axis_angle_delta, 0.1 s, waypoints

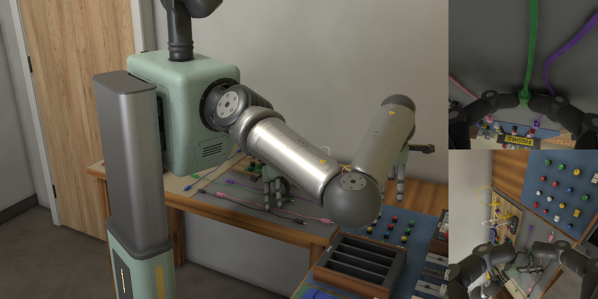R 479 -342 286, 56 44 -70, -48 -52 -71, 16, tips 0 -18 129, 23 102 129, 0 16 130, -23 102 129. L 468 46 -2, 15 -54 -83, 91 41 -10, 6, tips 0 13 129, 23 -101 130, 0 -11 130, -23 -94 136. Base. Camera -535 -1059 849, 51 76 -40, 82 -57 -3

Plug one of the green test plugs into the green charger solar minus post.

right position: 0.0 0.0 0.0; rotation: -0.83 -0.25 -0.50 0.1; gripper: 1.6; thumb: 0.0 -0.1 0.0; index: 0.0 0.0 0.0; middle: 0.0 0.0 0.0; ring: 0.0 0.0 0.0
left position: 0.0 0.0 4.8; rotation: 0.49 -0.73 -0.48 6.1; gripper: 0.0; thumb: 0.0 -1.2 -0.7; index: 0.0 1.0 0.8; middle: 0.0 2.0 -1.2; ring: 0.0 1.2 0.7
base: 0.0 0.0 0.0
